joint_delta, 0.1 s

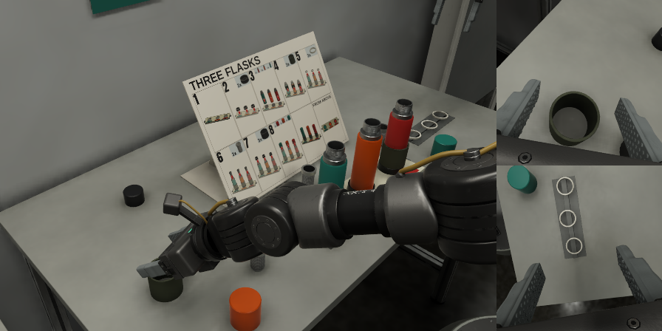R joints 132 65 -125 120 -70 22 -107, 438 -378 273, 8 26 -96, 96 -29 0, 74. L joints 78 45 -108 54 -12 -2 -78, 784 490 96, 78 -5 -62, -6 -100 0, 78. Torso joints 760. Base. Camera 413 944 687, 34 -74 -58, -91 -42 0

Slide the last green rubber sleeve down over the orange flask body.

R499498500500499500500500 L499500500501501499500500
